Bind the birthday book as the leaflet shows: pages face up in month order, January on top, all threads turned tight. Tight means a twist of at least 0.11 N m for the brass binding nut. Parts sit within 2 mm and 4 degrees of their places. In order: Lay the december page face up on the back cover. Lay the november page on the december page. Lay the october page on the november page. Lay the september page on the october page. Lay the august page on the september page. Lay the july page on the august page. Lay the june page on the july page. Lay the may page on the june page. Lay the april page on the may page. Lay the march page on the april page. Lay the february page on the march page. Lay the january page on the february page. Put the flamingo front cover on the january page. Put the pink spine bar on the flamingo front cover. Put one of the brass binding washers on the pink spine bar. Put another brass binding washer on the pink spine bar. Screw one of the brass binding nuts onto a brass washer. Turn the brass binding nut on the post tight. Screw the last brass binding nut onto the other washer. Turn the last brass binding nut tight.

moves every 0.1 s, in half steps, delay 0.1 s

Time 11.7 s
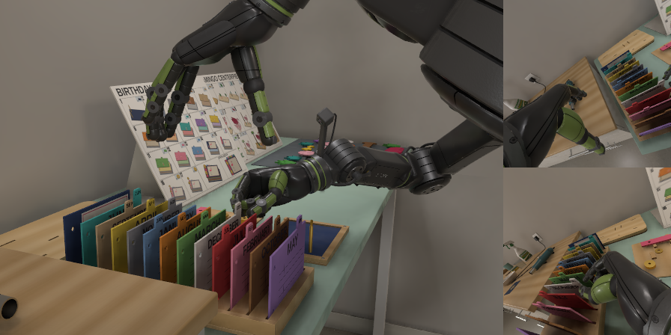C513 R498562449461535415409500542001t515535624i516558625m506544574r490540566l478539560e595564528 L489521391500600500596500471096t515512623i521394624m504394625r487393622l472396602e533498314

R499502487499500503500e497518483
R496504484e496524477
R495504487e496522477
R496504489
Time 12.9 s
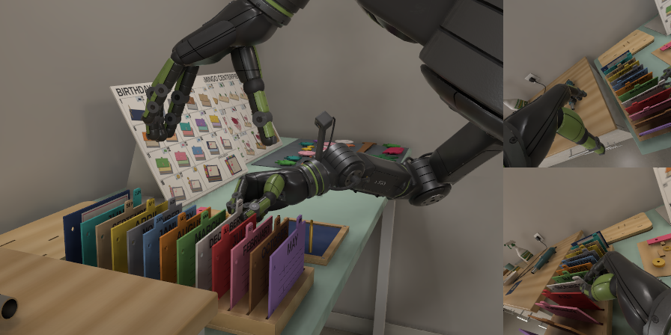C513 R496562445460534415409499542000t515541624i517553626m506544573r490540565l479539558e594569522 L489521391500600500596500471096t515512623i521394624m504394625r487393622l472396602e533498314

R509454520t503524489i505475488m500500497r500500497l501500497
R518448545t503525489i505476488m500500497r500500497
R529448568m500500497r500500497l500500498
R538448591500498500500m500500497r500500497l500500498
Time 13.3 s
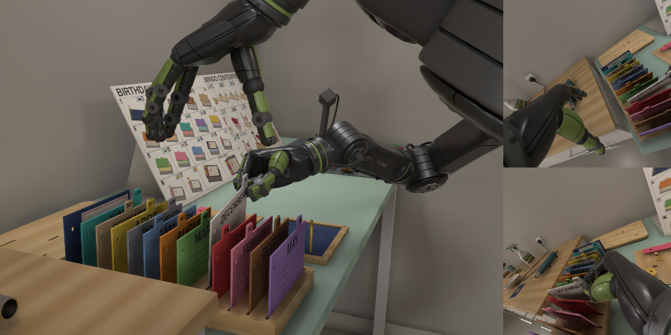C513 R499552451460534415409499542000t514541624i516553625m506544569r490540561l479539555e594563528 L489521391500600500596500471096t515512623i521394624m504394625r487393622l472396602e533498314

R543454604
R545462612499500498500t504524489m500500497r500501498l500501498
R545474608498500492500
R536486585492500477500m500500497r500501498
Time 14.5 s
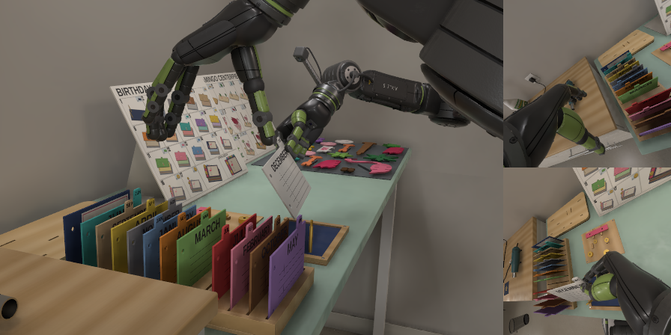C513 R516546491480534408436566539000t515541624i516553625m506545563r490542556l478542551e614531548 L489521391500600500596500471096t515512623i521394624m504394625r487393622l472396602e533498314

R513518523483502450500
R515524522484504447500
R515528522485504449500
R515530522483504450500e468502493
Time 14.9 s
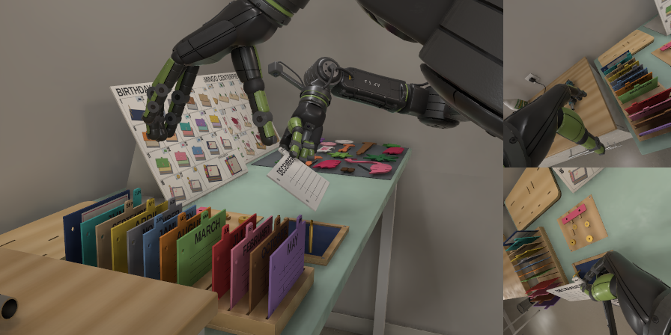C513 R519549495489529405463588531000t515541624i516553625m506545563r490542556l478542551e608531547 L489521391500600500596500471096t515512623i521394624m504394625r487393622l472396602e533498314

R513528523483502450500e466498492
R513526523485502453500e465504490
R513526518487502457500
R512526514489502465500
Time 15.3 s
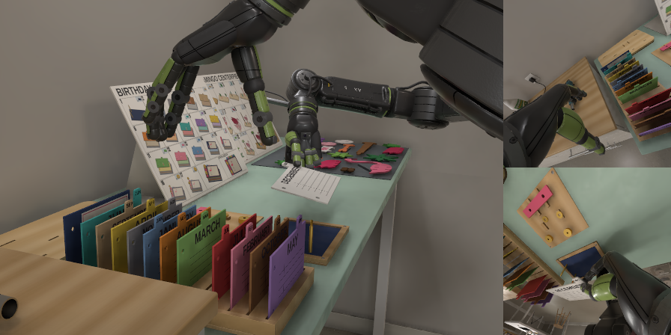C513 R522556501496518402503598518000t515541624i516553625m506545563r490542556l478542551e601532546 L489521391500600500596500471096t515512623i521394624m504394625r487393622l472396602e533498314

R509526511492502474500
R506526506497500486500
R503522501499500494500
R502516499
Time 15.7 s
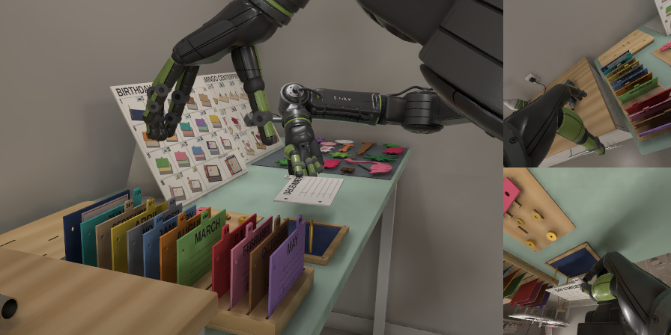C513 R524562503497513401520597513000t515541624i516553625m506545563r490542556l478542551e597534544 L489521391500600500596500471096t515512623i521394624m504394625r487393622l472396602e533498314

R502508499
R502502499
hold
hold
hold
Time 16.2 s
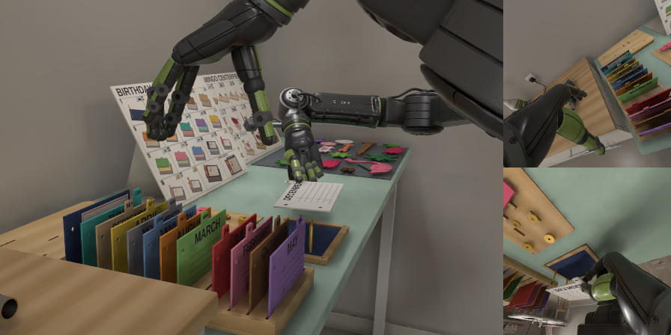C513 R524564503497513401520597513000t515541624i516553625m506545563r490542556l478542551e597535544 L489521391500600500596500471096t515512623i521394624m504394625r487393622l472396602e533498314

R498504497500506504500
R497510495499510507500
R500514496499508507500
R501516497500506504500
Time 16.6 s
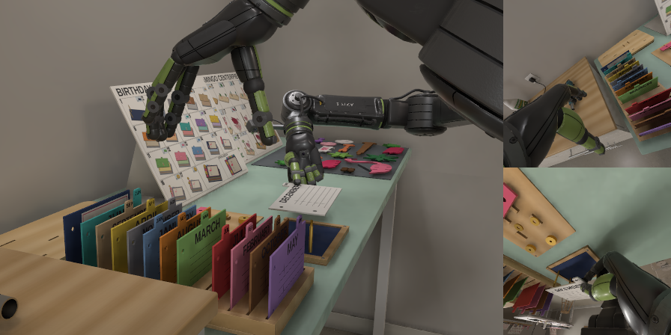C513 R523565503493513401518598512000t515541624i516553625m506545563r490542556l478542551e599535544 L489521391500600500596500471096t515512623i521394624m504394625r487393622l472396602e533498314

R500516500
R500518500
R500520500
R502520499
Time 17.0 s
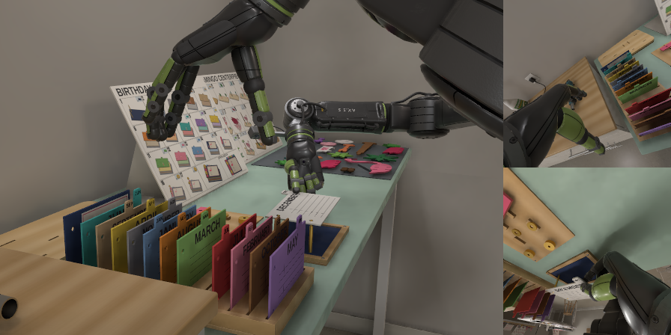C513 R523570503490513401517598511000t515541624i516553625m506545563r490542556l478542551e600537544 L489521391500600500596500471096t515512623i521394624m504394625r487393622l472396602e533498314

R502518499
R503516498
R503510498
R501504497
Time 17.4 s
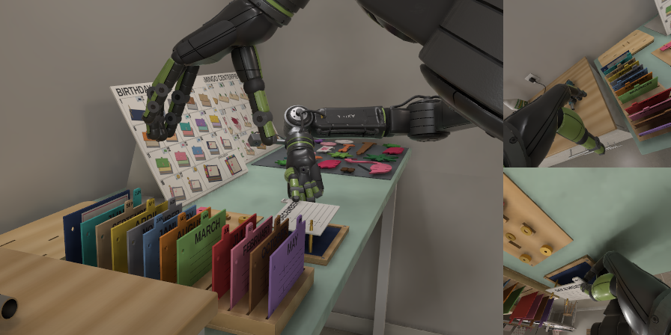C513 R523574503490513401517598511000t515541624i516553625m506545563r490542556l478542551e600539544 L489521391500600500596500471096t515512623i521394624m504394625r487393622l472396602e533498314

Rt506524489r500501500
R502498499
hold
hold
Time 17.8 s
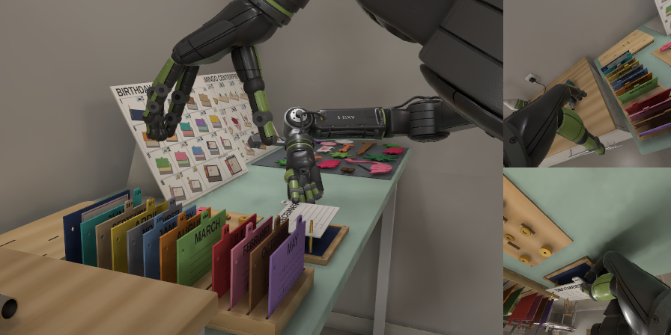C513 R523575503490513401517598512000t515541624i516553625m506545563r490543556l478542551e600539543 L489521391500600500596500471096t515512623i521394624m504394625r487393622l472396602e533498314

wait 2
R502498499503500498500
R501500497508500498500
R500502496511500499500
R501502497512500498500
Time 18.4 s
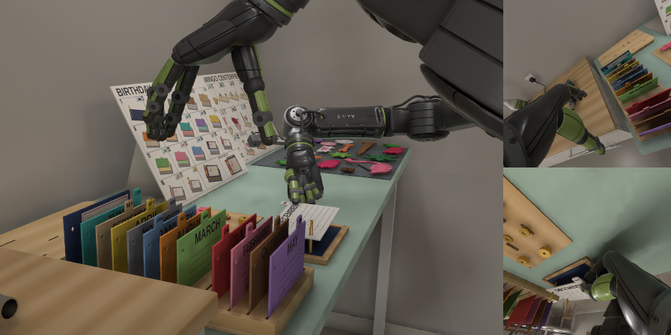C513 R523575502491517402518597515000t515541624i516553625m506545563r490543556l478542551e600538543 L489521391500600500596500471096t515512623i521394624m504394625r487393622l472396602e533498314

R501502497511500496500
R501502497510500497500t504519492i503482492
Rt501506498i501494498
Rt500499500i499501500
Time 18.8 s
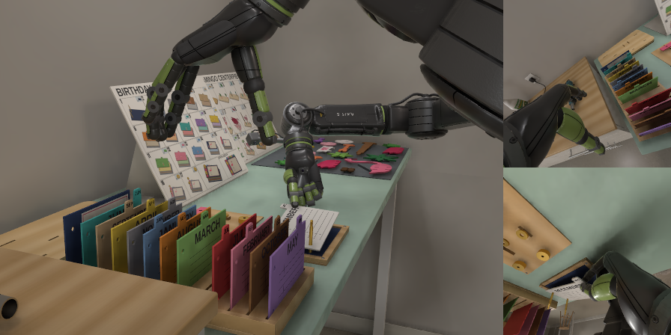C513 R522577502491525404520595523000t516541624i519553626m506545563r490543556l478542551e599537543 L489521391500600500596500471096t515512623i521394624m504394625r487393622l472396602e533498314

Rt499497500i498503500
Rt500496500i499503500
hold
hold
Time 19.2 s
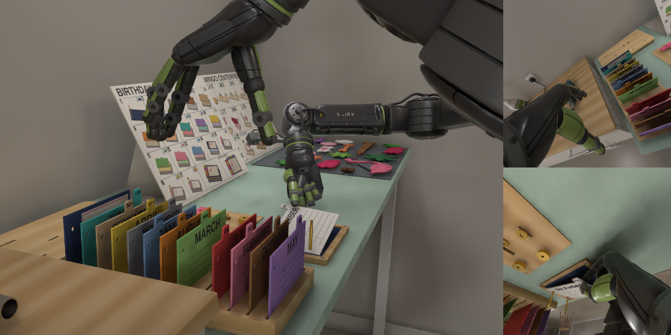C513 R522577502491525404520595523000t515538624i516556626m506545563r490543556l478542551e599537543 L489521391500600500596500471096t515512623i521394624m504394625r487393622l472396602e533498314

hold
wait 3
R501498502503500498500
R502498503507500496500
R504498507515500494500
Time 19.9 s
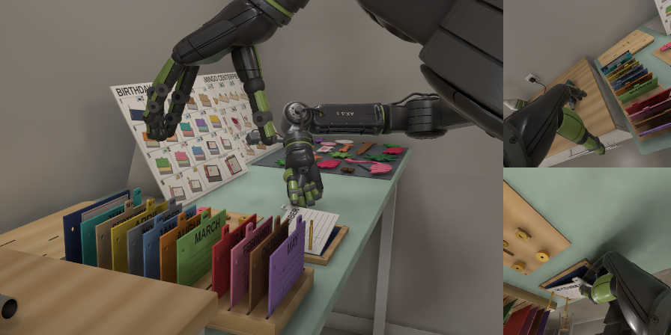C513 R522577502491526404521595524000t515536624i516557626m506545563r490543556l478542551e598537543 L489521391500600500596500471096t515512623i521394624m504394625r487393622l472396602e533498314

R506496510519500494500
R507490517516500496500
R508482523511500496500
R508460523i500501499m500500501r500500501l500500501
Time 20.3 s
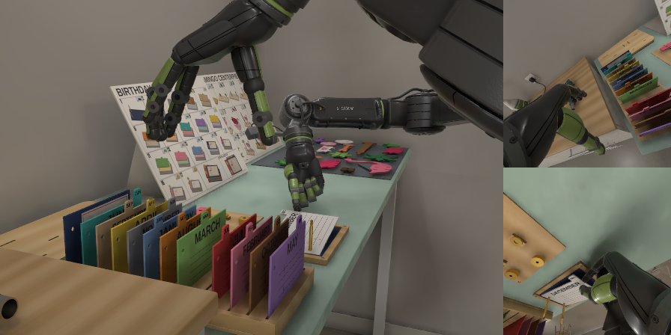C513 R523576506493537408525590535000t515536624i516557626m506545563r490543556l478542551e597535544 L489521391500600500596500471096t515512623i521394624m504394625r487393622l472396602e533498314

R506440515503500501500m500499505r500499502l501498503
R494428497503496514500t500499500m500499504r500498506l501497504
R478428481507492528500m500500505r500499504l500499504
R463444468509490541500m500501504l500500503
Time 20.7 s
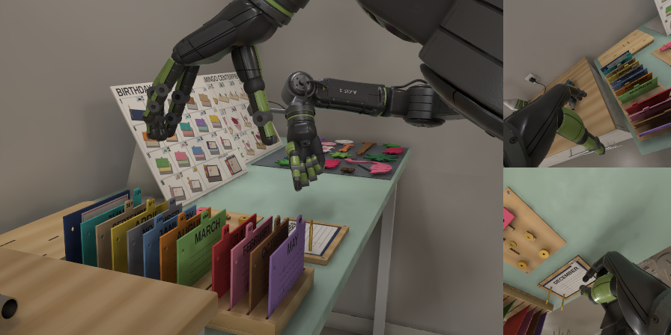C513 R524565508492540409521590537000t515536624i516558625m506544566r490541559l478540554e598531545 L489521391500600500596500471096t515512623i521394624m504394625r487393622l472396602e533498314

R457460460510490547500m500501504r500500502l500500503
R455472457510488550500m500500502
R456476458510488550500m500500502r500500502
R456482458511488551500r500500502l501500501
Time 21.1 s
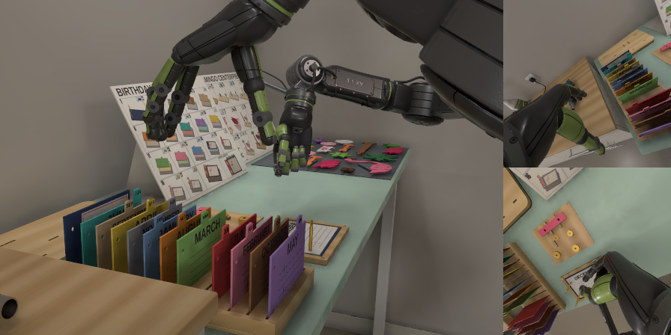C513 R513556499485544411484587546001t515535624i516558625m506545571r490541563l478540558e598529545 L489521391500600500596500471096t515512623i521394624m504394625r487393622l472396602e533498314

R454486459511490551500m500500502r500500502l501500501e499506498
R453492458512490550500
R455496457512490550500m500499501r500499501
R458502457510488550500m500499501r500499501
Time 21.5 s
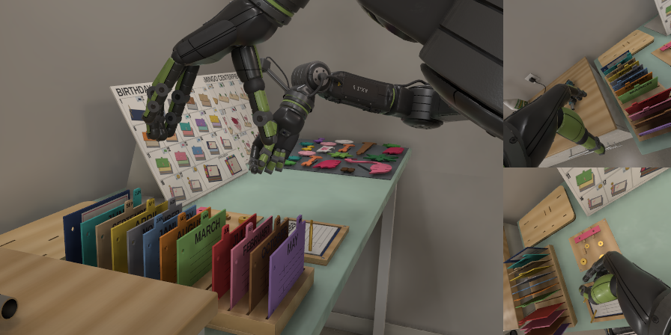C513 R502553490476545414449570550001t515535624i516558625m506545573r490541565l479539559e597531545 L489521391500600500596500471096t515512623i521394624m504394625r487393622l472396602e533498314

R456502458511488551500
R454502459511490551500
R454502459511490551500
R456502458512488550500
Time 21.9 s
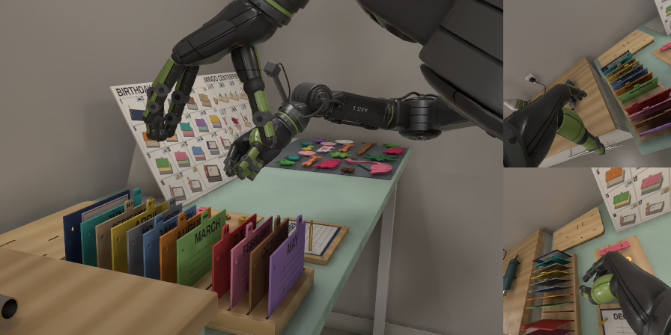C513 R492554481468541415423541549001t515535624i516558625m506544574r490540566l479539559e595537542 L489521391500600500596500471096t515512623i521394624m504394625r487393622l472396602e533498314

R455504457511488549500
R453512449509490545500
R450522441508492539500
R458530438506496527500
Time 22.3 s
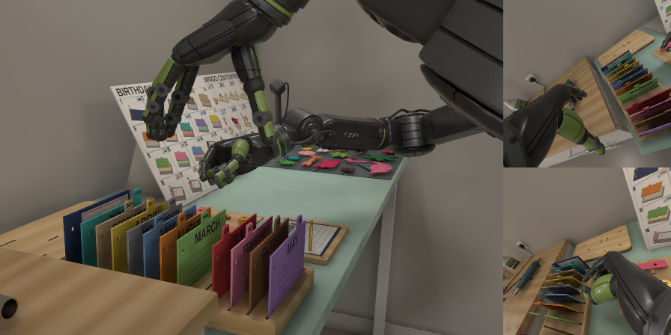C513 R481555471462536415410508543001t515535624i516558625m506544574r490540566l479539559e589546537 L489521391500600500596500471096t515512623i521394624m504394625r487393622l472396602e533498314

R470534443502500512500
R482528460
R488518475
R495508487500500500500
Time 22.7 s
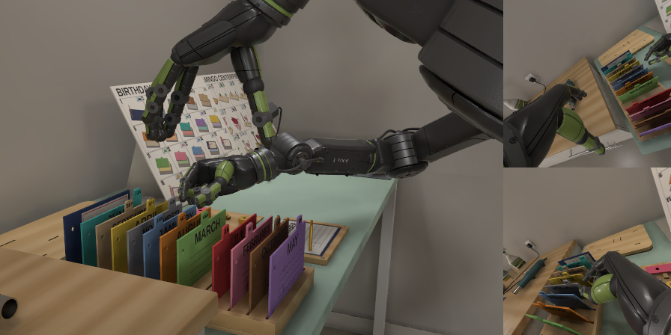C513 R474561460460534415409499542001t515535624i516558625m506544574r490540566l479539559e583555527 L489521391500600500596500471096t515512623i521394624m504394625r487393622l472396602e533498314

hold
hold
hold
R499502494
R496506489
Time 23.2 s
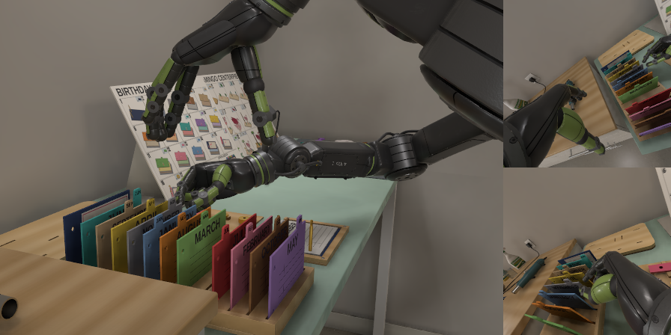C513 R474562459460534415409499542001t515535624i516558625m506544574r490540566l479539559e582557526 L489521391500600500596500471096t515512623i521394624m504394625r487393622l472396602e533498314

R494508485
R494506485
R497504486
R497502490t500504500i500497500
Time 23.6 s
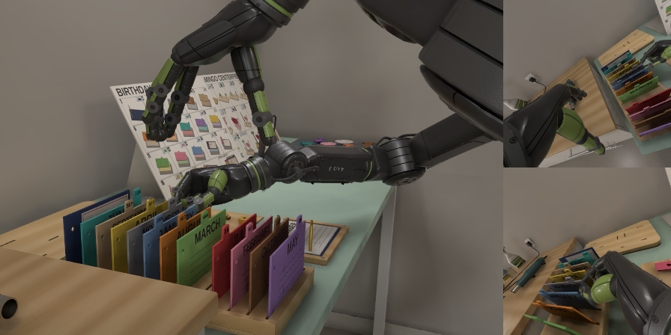C513 R472564456460534415409499542001t515535624i516558625m506544574r490540566l479539559e580558523 L489521391500600500596500471096t515512623i521394624m504394625r487393622l472396602e533498314

hold
Rt500504500i500497500
Rt500504500i500497500
Rt500504500i500496500
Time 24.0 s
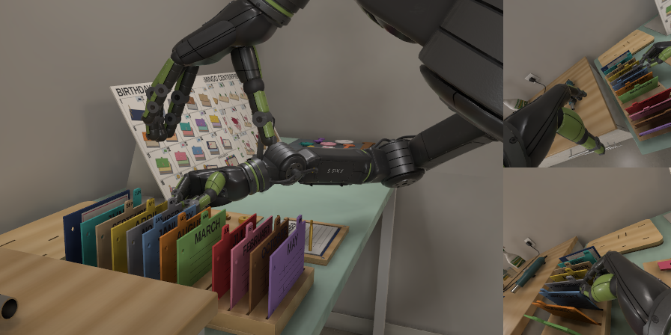C513 R471564455460534415409499542000t515539624i516556625m506544574r490540566l479539559e579559522 L489521391500600500596500471096t515512623i521394624m504394625r487393622l472396602e533498314

Rt501504499i501496499
Rt501513495i502487495m500500498r500501498l500500499
Rt502522490i504479489m500500497r500500497l500500497
R503496501t503524488i505478488m500500497
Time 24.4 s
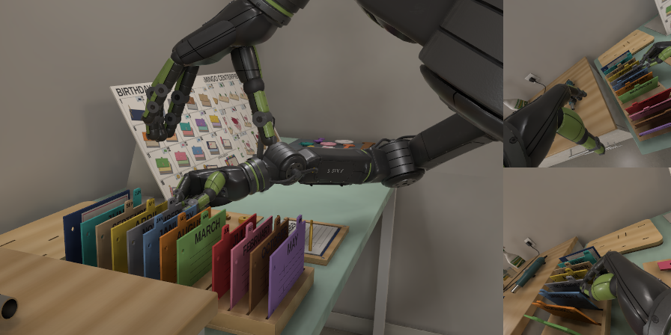C513 R471564455460534415409499542000t515540624i516554625m506544573r490540565l479539559e579559522 L489521391500600500596500471096t515512623i521394624m504394625r487393622l472396602e533498314

R503484501t503524489i505477489m500500497r500500497
R504472503m500500497r500500497l501501498
R507460508m500500497l501501498
R510454517m500500497r500500497l501501498
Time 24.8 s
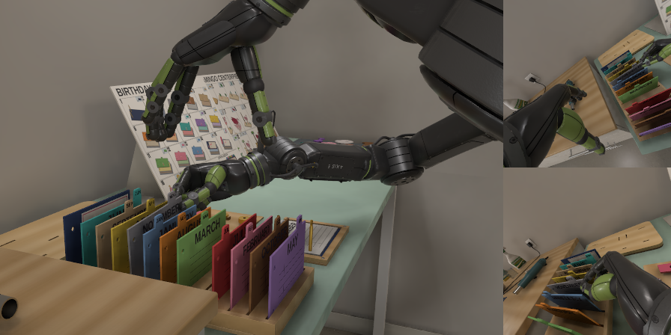C513 R472562455460534415409499542000t515542624i516553625m506544569r490540561l479540556e579558522 L489521391500600500596500471096t515512623i521394624m504394625r487393622l472396602e533498314

R517448543i505477488m500500497l500500498
R529448568
R538450591m500500497r500501498l500500498
R543454604
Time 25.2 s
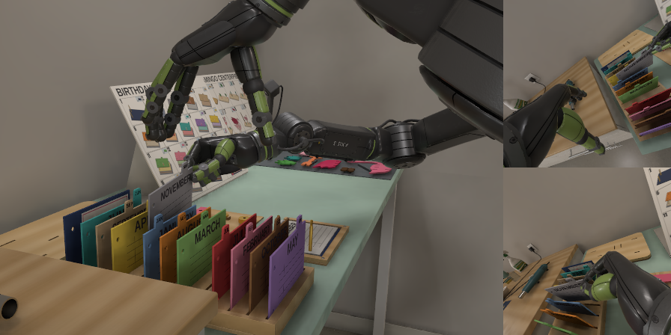C513 R476550466460535415409499542000t515542624i516553625m506544566r490540559l479540553e582551530 L489521391500600500596500471096t515512623i521394624m504394625r487393622l472396602e533498314

R547460611499498498500
R550472605496498493500m500501498r500501499l500501499
R548484581492502477500
R545496548486504459500
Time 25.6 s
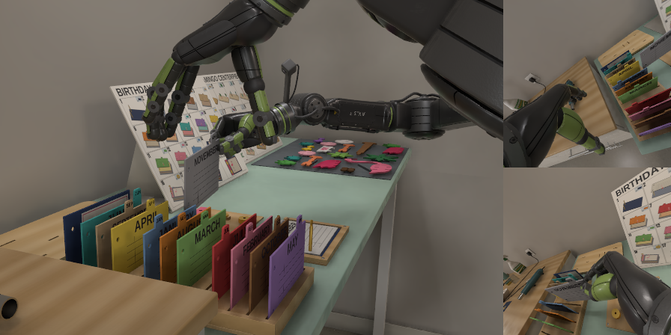C513 R486543489461535415410504543000t515542624i516553625m507545563r490542557l478541551e597537543 L489521391500600500596500471096t515512623i521394624m504394625r487393622l472396602e534498314

R544500526482502453500r499501499
R541504516483502450500
R539506512485504449500
R539506512484504447500
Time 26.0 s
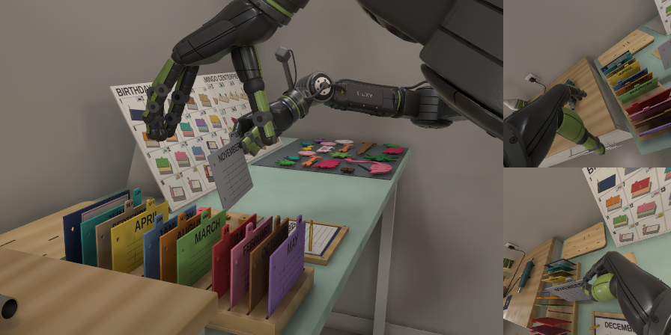C513 R496544495471536411419540542000t515542624i516553625m507545562r490542556l478542551e603531546 L489521391500600500596500471096t515512623i521394624m504394625r487393622l472396602e533498314

R539508512482504448500
R539510512482504448500e494480501
R539516512482502448500
R539518512483502450500
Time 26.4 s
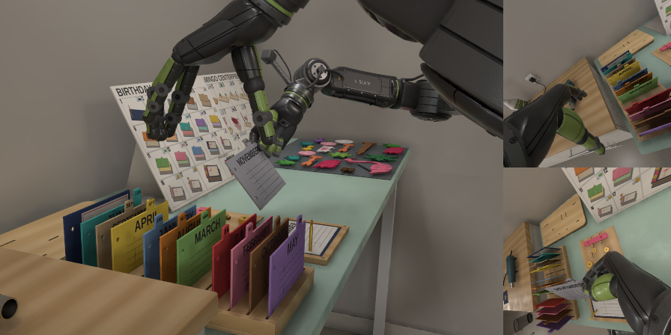C513 R505546497481532407443573537000t514542624i516553625m507545562r490542556l478542551e602527547 L489521391500600500596500471096t515512623i521394624m504394625r487393622l472396602e533498314

R541524511483504450500
R541528511485504449500
R539530512483502450500
R539528512483502450500
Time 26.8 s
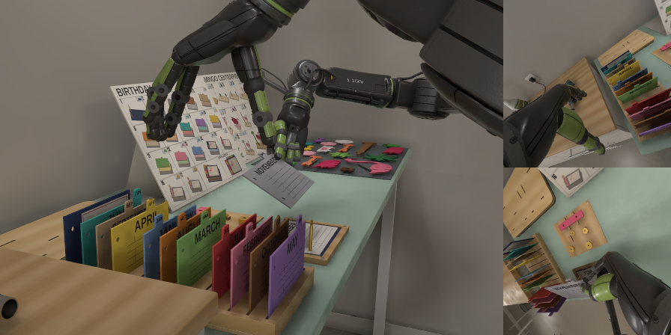C513 R513552500490525404476593527000t514542624i516553625m507545562r490542556l478542551e601526547 L489521391500600500596500471096t515512623i521394624m504394625r487393622l472396602e533498314

R538528511484502452500
R535526510485502458500t505524489
R530526508488502466500
R522526506491502473500
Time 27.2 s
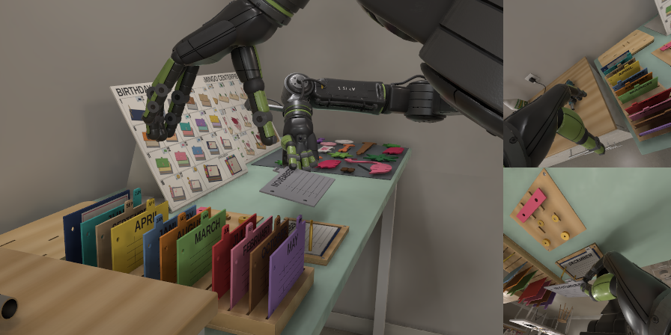C513 R521558503494516401509598515000t514542624i516553625m507545562r490542556l478542551e599528546 L489521391500600500596500471096t515512623i521394624m504394625r487393622l472396602e533498314

R512526500496500484500
R506524499
R502516499
R500506500
